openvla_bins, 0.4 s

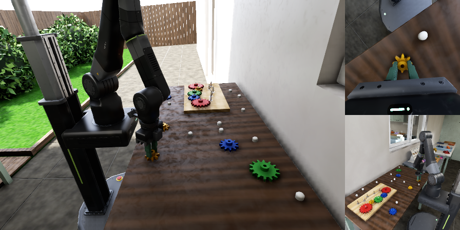R -82 144 749, 1 86 50, 51 -44 74, 26. Base. Camera 490, -8 -88 -46

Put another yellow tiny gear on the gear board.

140 73 127 127 112 120 0 128 128 128
